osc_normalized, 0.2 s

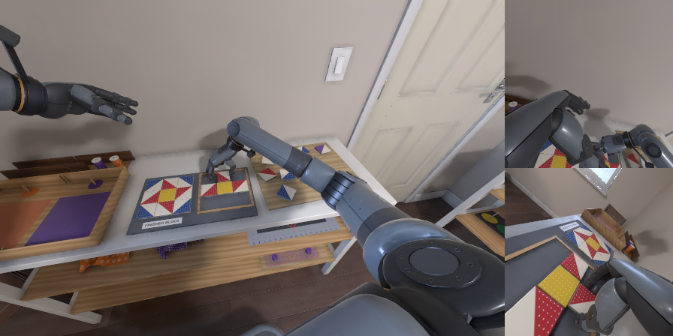R 636 -122 24, 2 0 -100, 19 98 1, 46, tips 16 13 123, 26 76 125, 6 74 125, -13 42 58. L 607 78 338, -7 -81 -58, -99 -3 17, 96, tips 17 13 122, 29 -106 124, 6 -107 125, -18 -107 121. Camera 126 -33 531, 68 -29 -68, -39 -92 0

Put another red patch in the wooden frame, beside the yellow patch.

[-0.001, -0.002, 0.008, 0.000, 0.000, 0.000, 0.10, -0.002, -0.031, 0.000, 0.000, 0.000, 0.000, 0.000, 0.029, 0.005, 0.000, 0.000, 0.000, 0.000, 0.000, 0.000, 0.000, 0.000, 0.000, -1.00, 0.000, 0.000, 0.000, 0.000, 0.000, 0.000, 0.000, 0.000, 0.000, 0.000, 0.000, 0.000]
